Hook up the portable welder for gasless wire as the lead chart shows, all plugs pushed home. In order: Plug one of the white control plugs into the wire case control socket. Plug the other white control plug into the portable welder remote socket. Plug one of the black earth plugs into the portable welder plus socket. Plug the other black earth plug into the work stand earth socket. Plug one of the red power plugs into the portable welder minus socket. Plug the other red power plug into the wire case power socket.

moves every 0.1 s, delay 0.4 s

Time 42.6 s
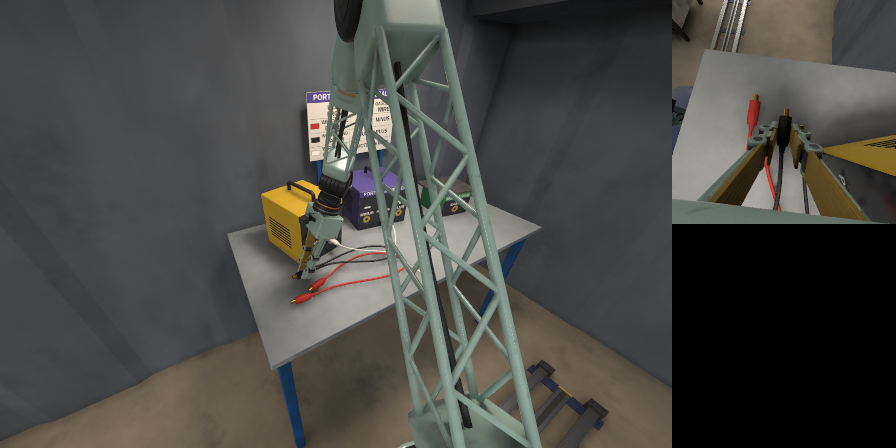C533 R475652413468593484455500589023e517478361

R543485531500517499500
R543487530500518499500
R544491531501519499500
R544493531501519498500
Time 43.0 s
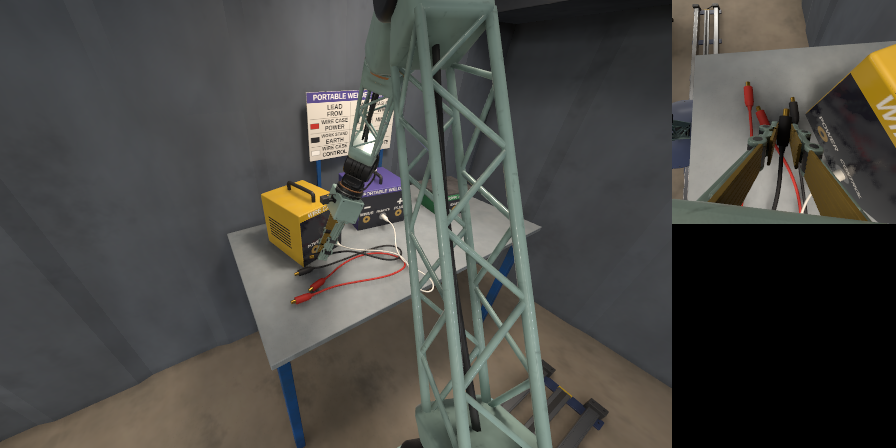C533 R491640425463593492478500598023e529473356

R545496532501519498500
R545497532501519498500
R545499532501519498500
R544499532502519498500
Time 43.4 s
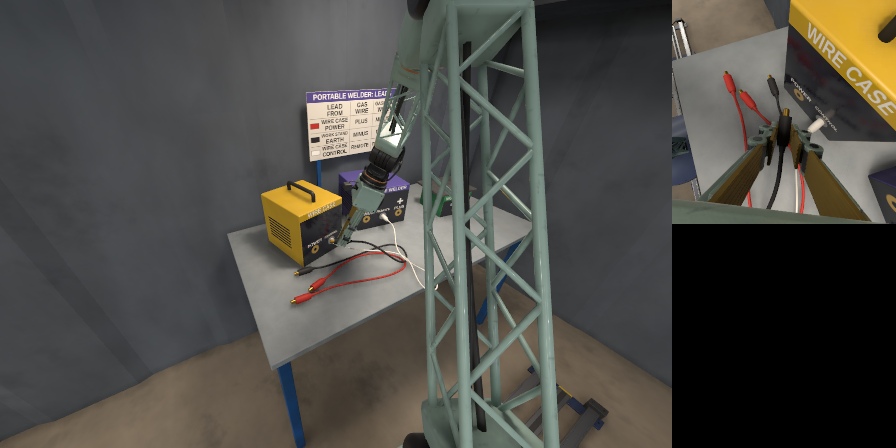C533 R510635438462593501505501600023e540472356

R545501532502519498500
R545502531501519498500
R545503532501519499500
R545503532501519498500
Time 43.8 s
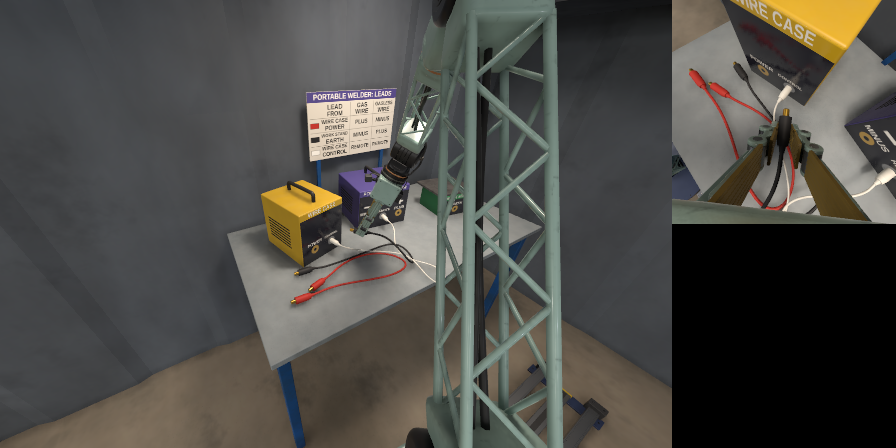C533 R530634452465593510533502594023e549474358

R545504532502519498500
R544504532502519498500
R545506531502519498500
R544508532501519498500
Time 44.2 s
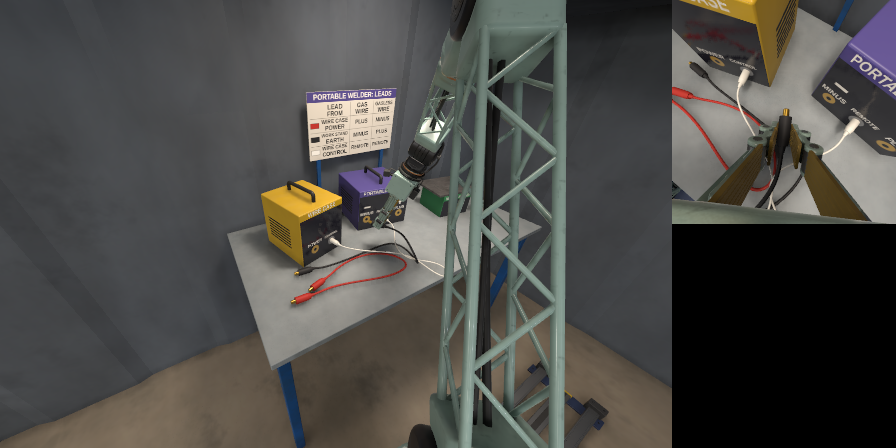C533 R549635466469593519558502582023e558477361

R544510531501519498500
R541512531502519498500
R534513529502516498500
R526514527502512498500
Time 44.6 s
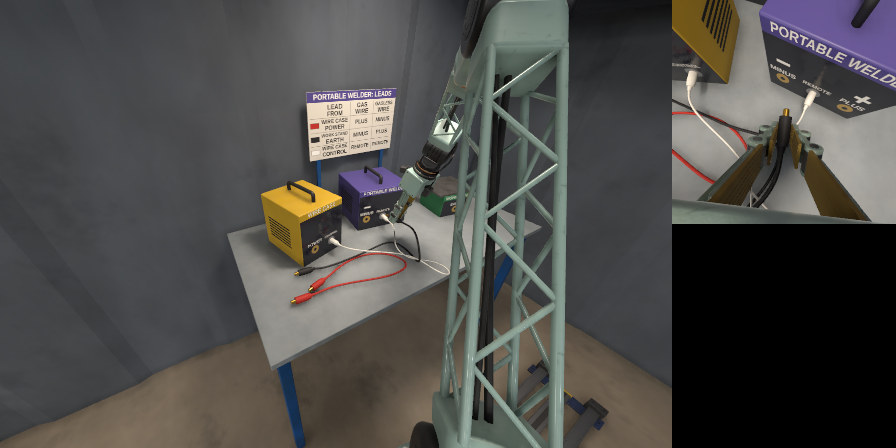C533 R568636479476593527578502563023e565483366

R513518525502508498500
R503520524502505498500
R496521523
R493518518
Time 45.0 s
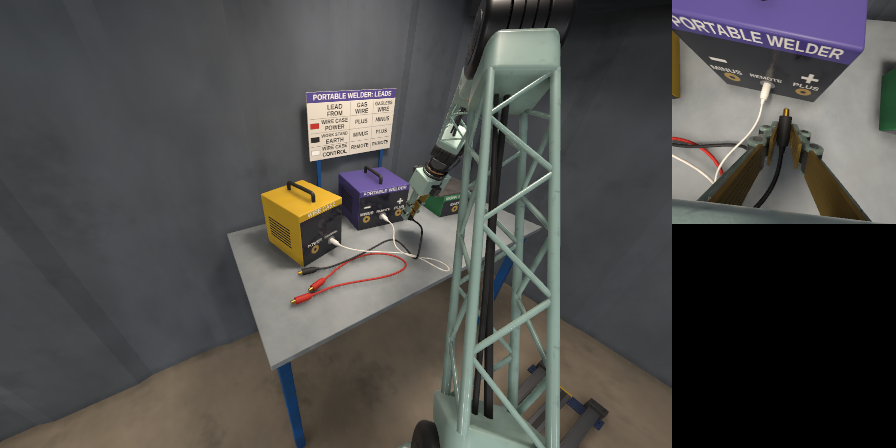C533 R585641491484594531591502542023e572490373

R494511511
hold
hold
hold
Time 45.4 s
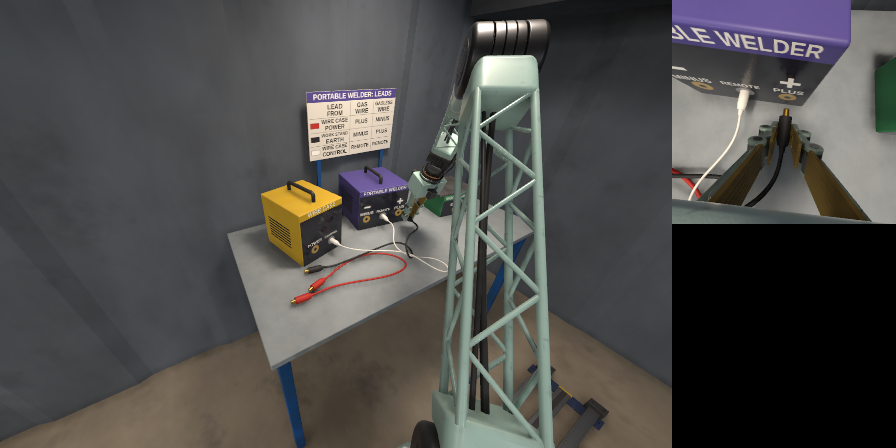C533 R587649501487594532593501536023e573499382

hold
hold
R499500501
R498500503499501500500
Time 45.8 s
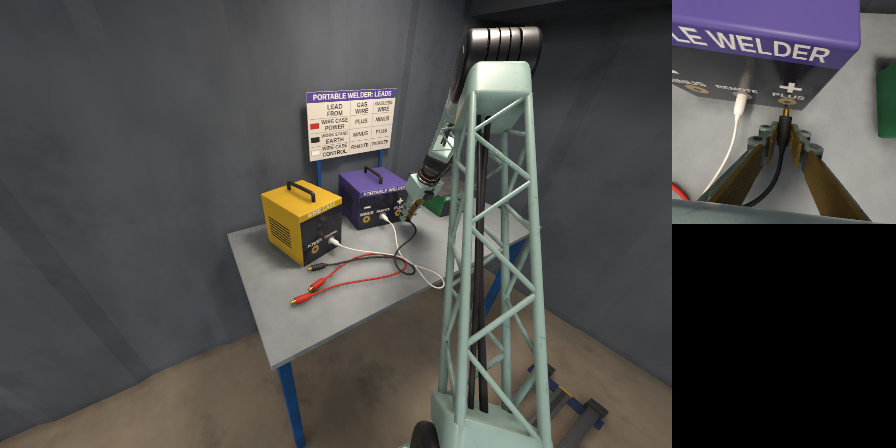C533 R586651503488593534593500536023e572501384

R497500504
R497499505
R498499506
R498499506
R498500505
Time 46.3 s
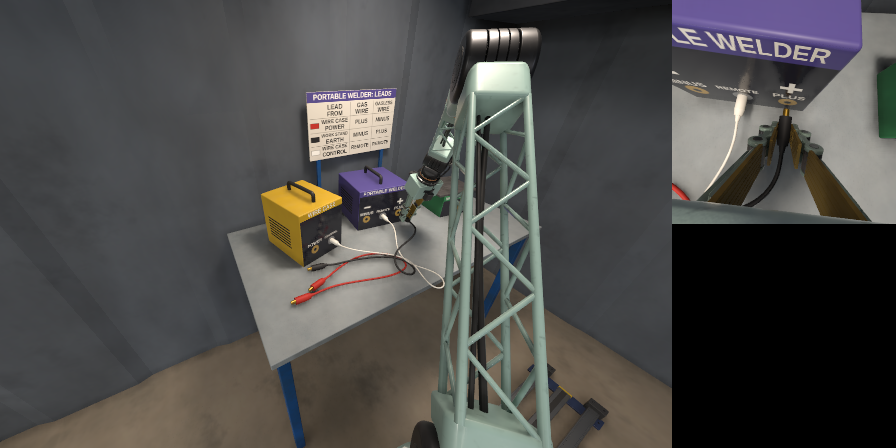C533 R585651504488594533594500535023e572501384

R498499505
R498500505501500500500
R498500506
R497500507
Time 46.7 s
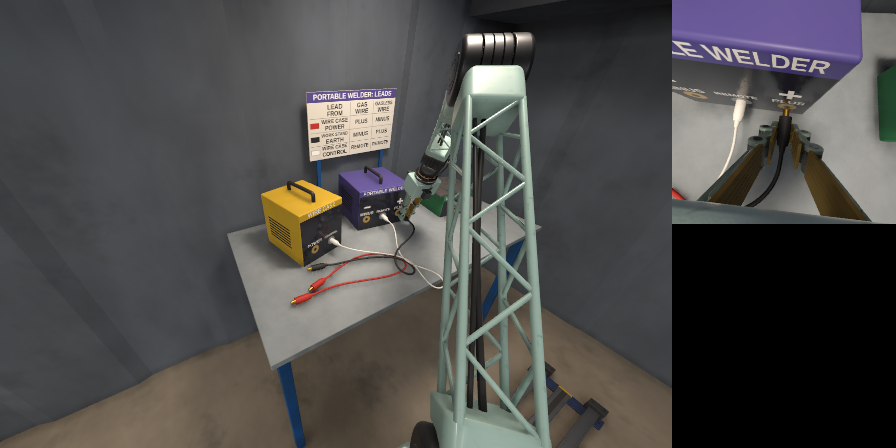C533 R584651506488594532594500535023e571503385

R497500508
R497500506
R497500507
R497501509
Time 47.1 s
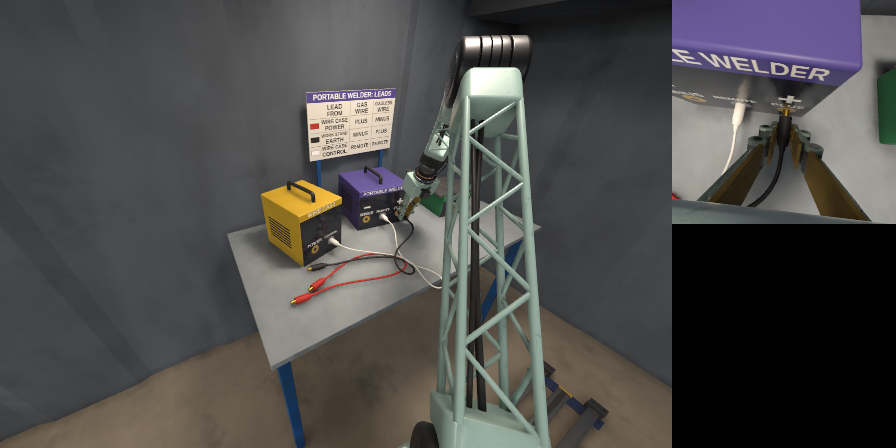C533 R584651508488594533594500535023e571504386

R496501510
R496501510
hold
hold
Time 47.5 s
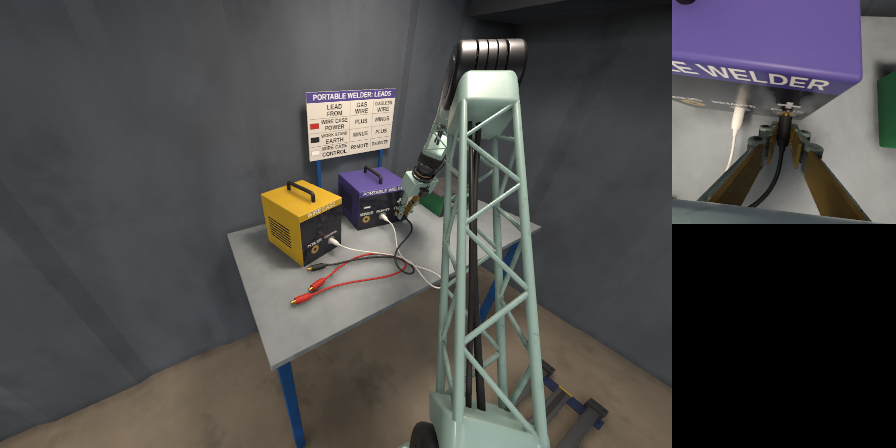C533 R583651509488594532594500535023e570505388

R499500505
R499500502
R500500500
R500500498
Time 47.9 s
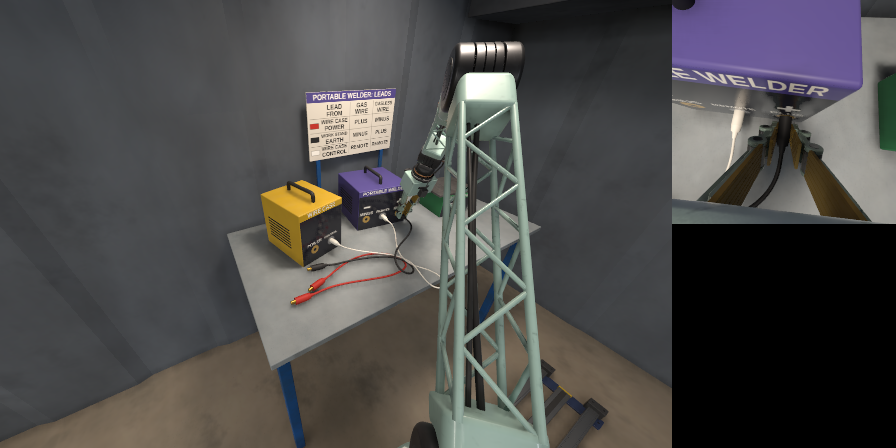C533 R582651511488594532594500535023e570506388

hold
hold
R498500503
R497500507
R497500508
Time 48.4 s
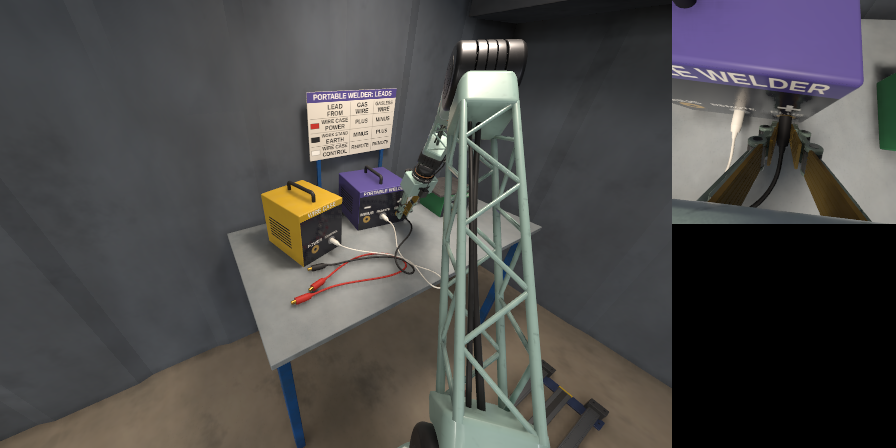C533 R583651510488593534594500534023e570505387

R498500507501500500514
R499500505
R499501503
R500501499
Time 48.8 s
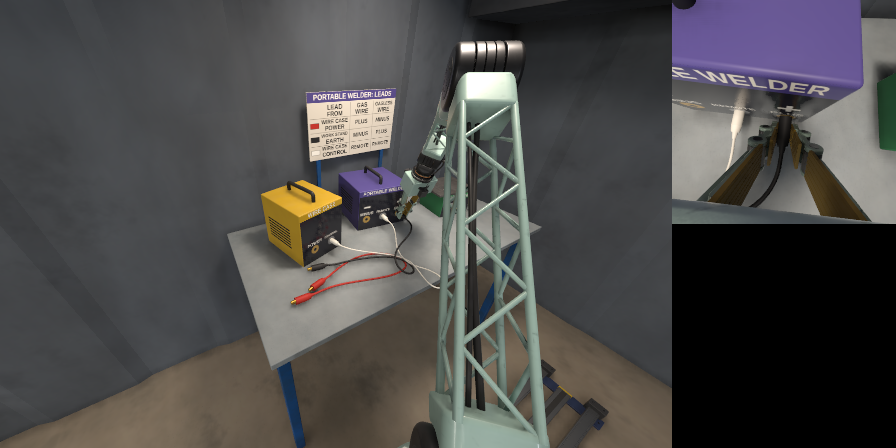C533 R582651511488594532594500535023e570506388

R502501496
R502499497
hold
hold
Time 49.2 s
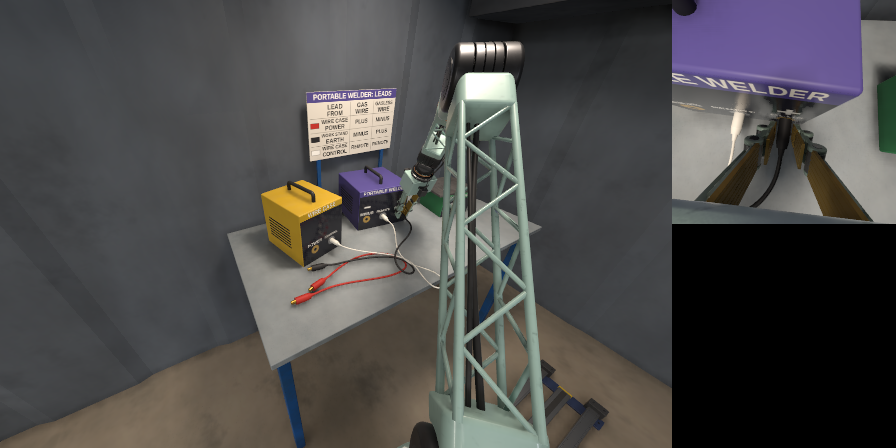C533 R582651511488594533594500535037e570506388

hold
R500487499
R499474496500499500500
R489468487500495500500
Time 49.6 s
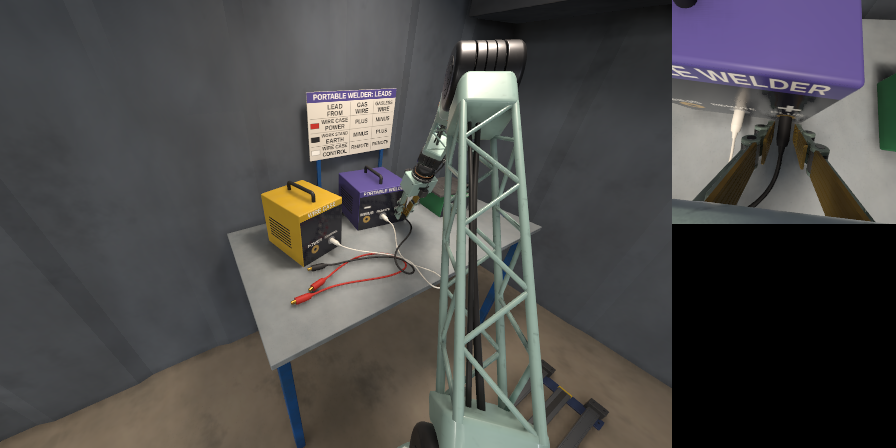C533 R583651510488594533594500535037e570505388

R476475479500491500500
R465483472500487499500
R462487469500485499500
R459491467499484500500
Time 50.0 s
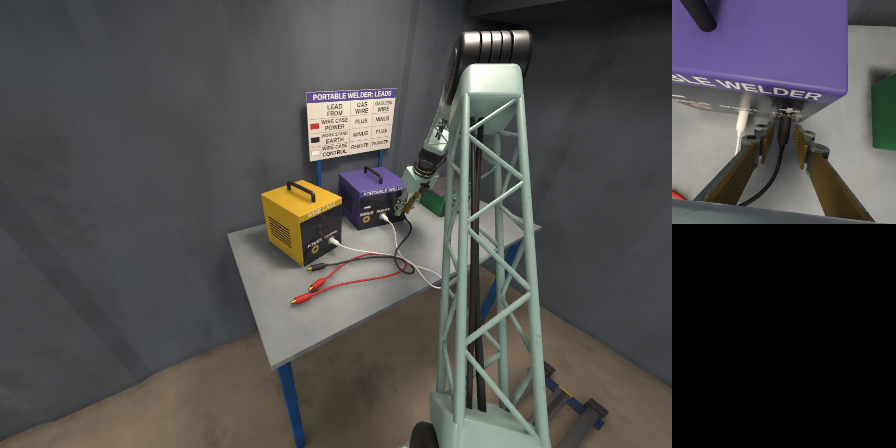C533 R582644509488593534593499536037e570502385

R459493467499484500510
R459496467499483500500
R458497467499483500500
R458497467499483500500
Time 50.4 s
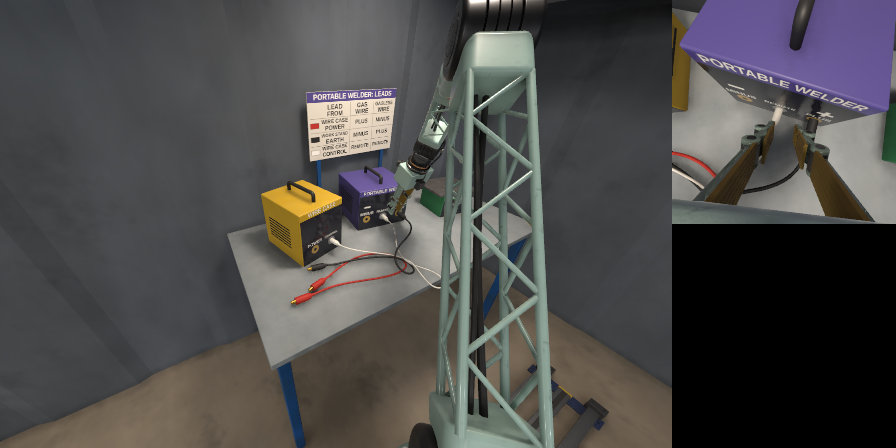C533 R567636497483593532585497553037e564491376

R458498467499484500500
R459499467499484501500
R458500467498483501500
R458500467499483501500
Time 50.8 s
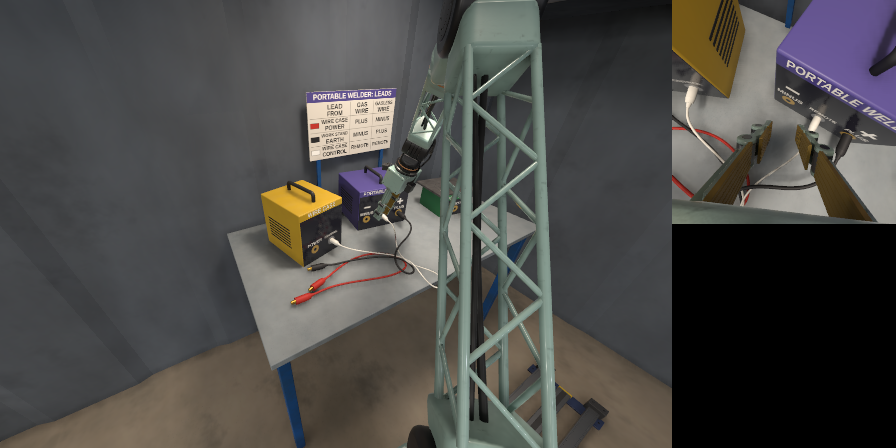C533 R550634483478593529570495571047e556483368

R458501467499483501500
R459501466499483501500
R458502467499483500500
R458502467499484501500
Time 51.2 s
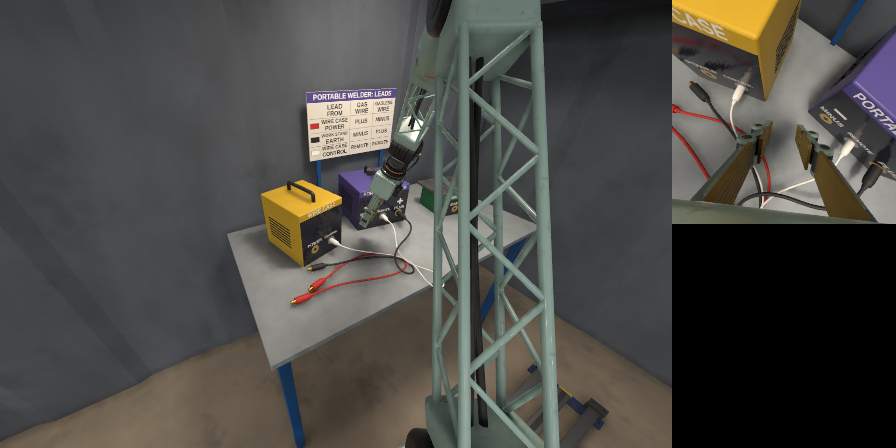C533 R532634468473593524551493586047e549477362

R458502467499484501500
R459503466500483501500
R459504467500483501500
R461504469499485501500
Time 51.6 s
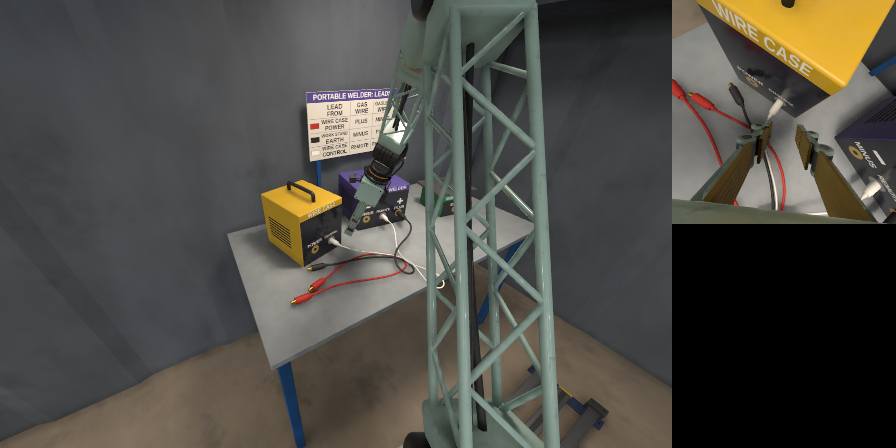C533 R514634454469593518529492595047e542472356

R464504471499486501500
R470504476499488502500
R478503482499491502500
R488501491499495501500
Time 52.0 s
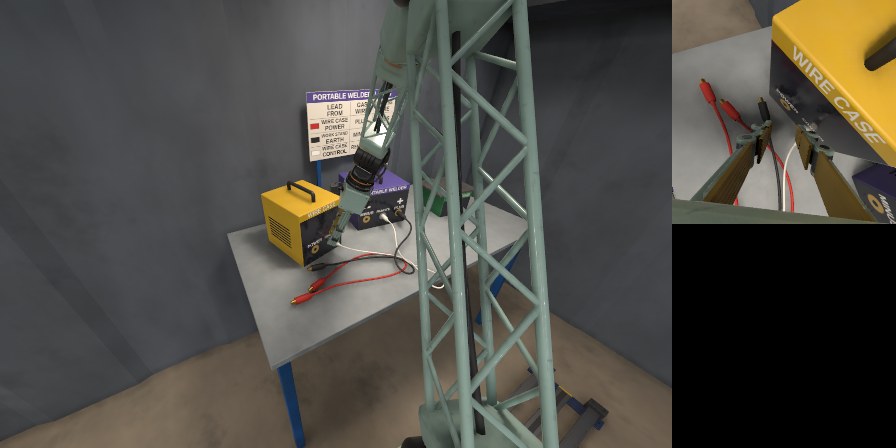C533 R497636440466593511506490599047e534469352

R496500497499498501500
hold
hold
R500513501500497500500
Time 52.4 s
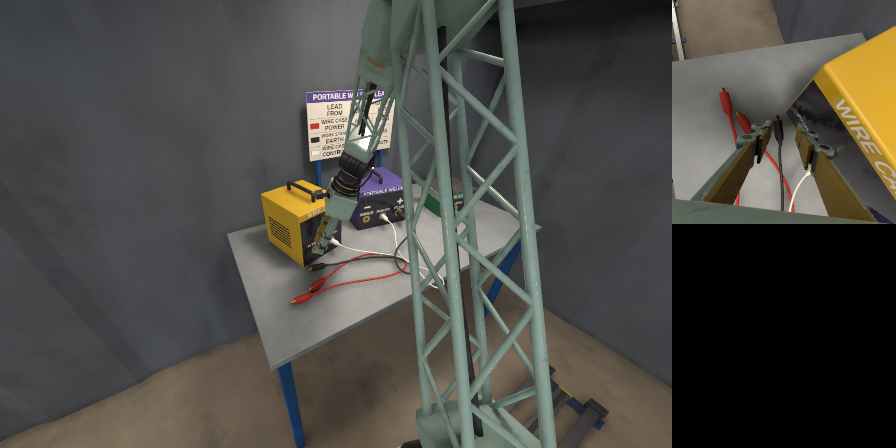C533 R485637430464593506491490599047e528468349

R501527502500495500500
R501536503500494500500
R502535501500495500500
R501533501501497500500
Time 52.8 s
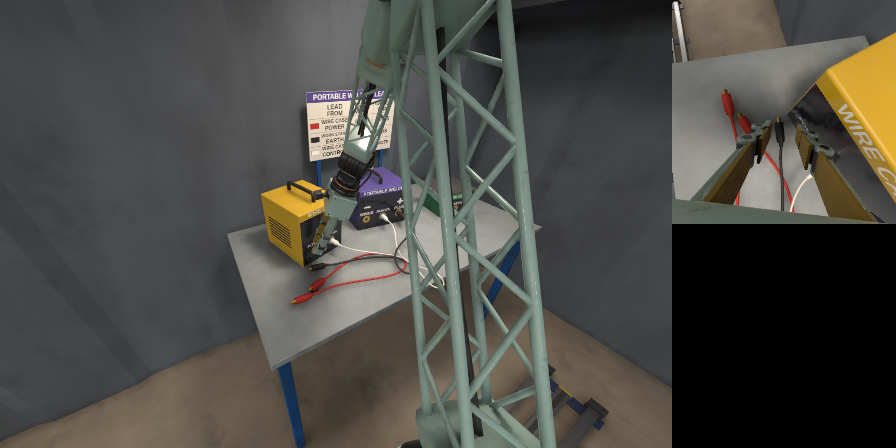C533 R485637430464593505490490599047e527469350

R501530501
R500524500
R500519500
R500511499
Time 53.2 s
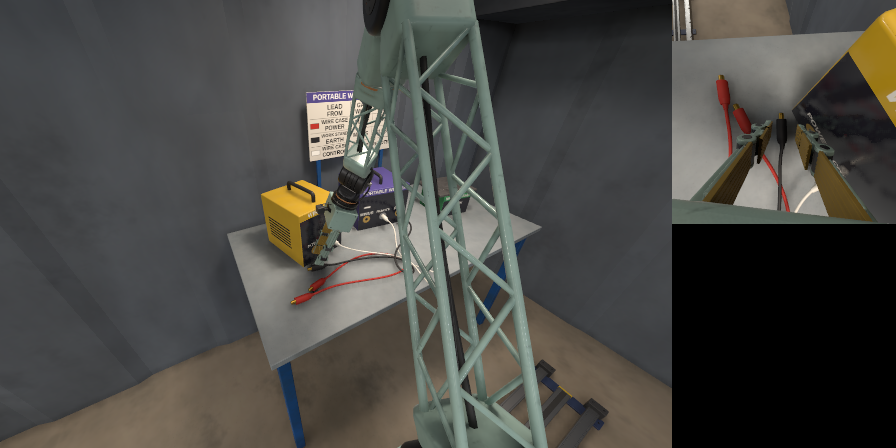C533 R485652431463593502482491598047e526476360

hold
hold
R500500500500500499460
R500500500500500499460
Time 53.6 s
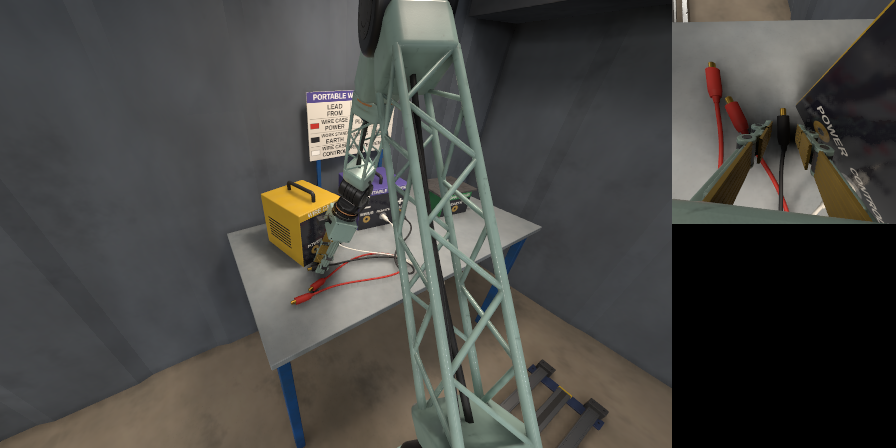C533 R486662431463593502481490598047e525482368

R500500500500500500460
hold
R500500500500500500461
hold
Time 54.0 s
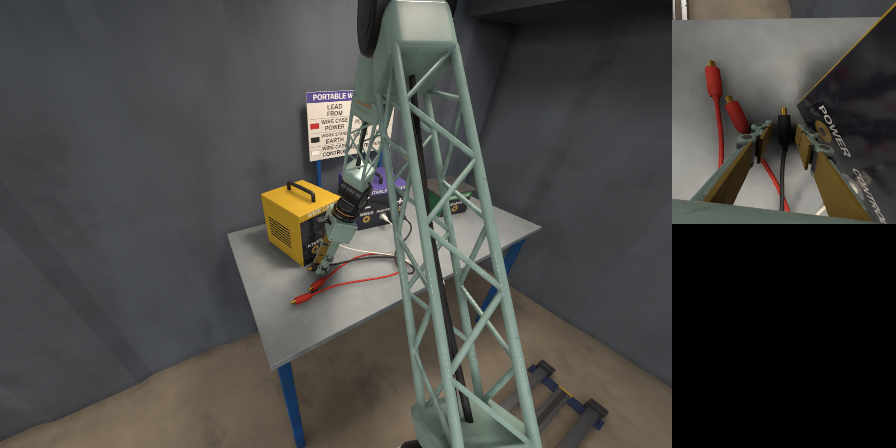C533 R486662431464593502482490598047e525482368

hold
hold
hold
hold
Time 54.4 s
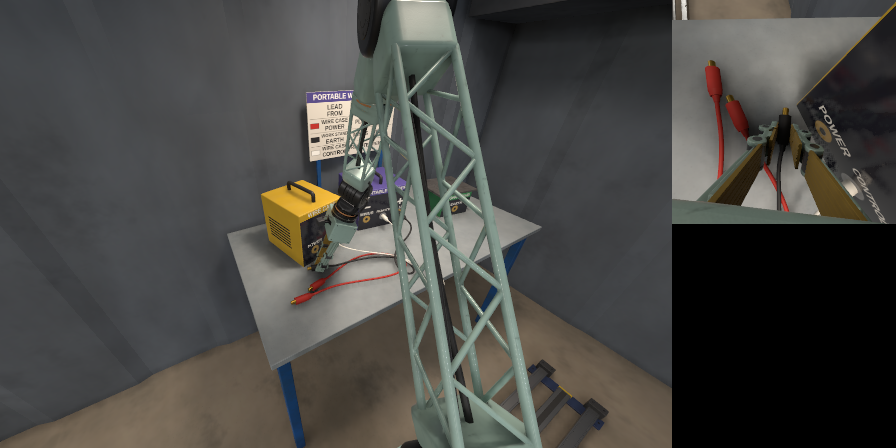C533 R486662431464593502482490598024e525482368

R501487500
R504473500500501500500
R519466500500503500500
R534470501499506500500
R545476501498509501500
R550480501498510500500
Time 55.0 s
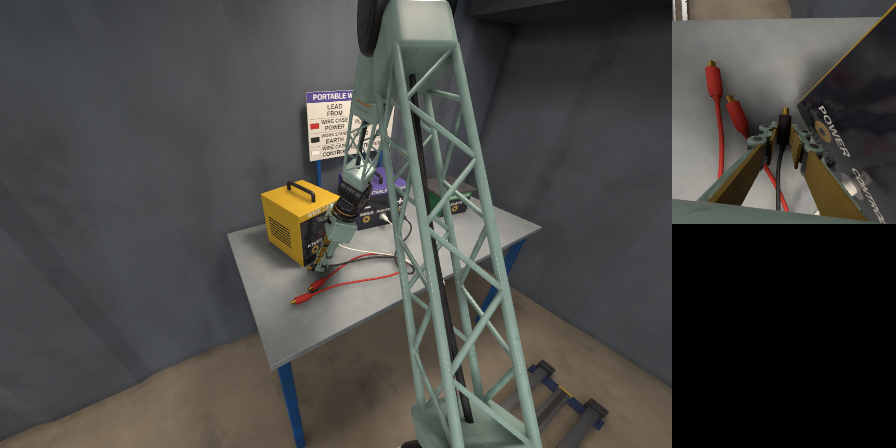C533 R486661431464593503482490598023e525481366

R552484501499510499500
R553484501499510499500
R553486504499510499500
R552487508498511498500
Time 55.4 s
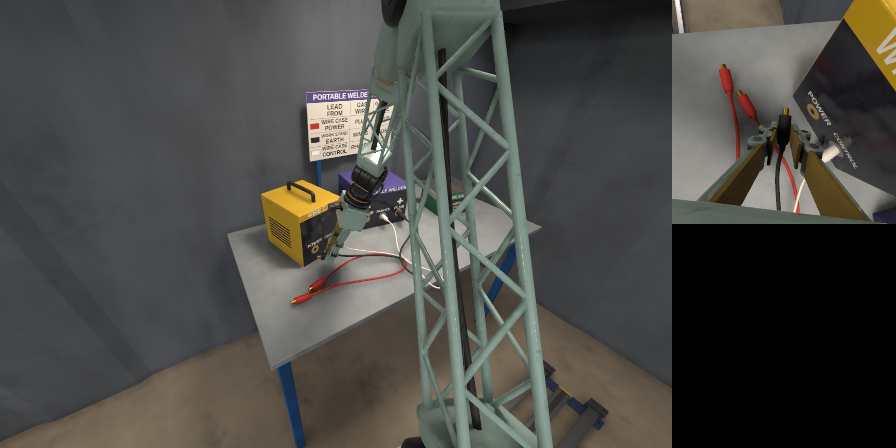C533 R498647431463593506490490599023e534473357

R552489512498511498500
R552490515498511498500
R551493519499512499500
R550494523499512498500
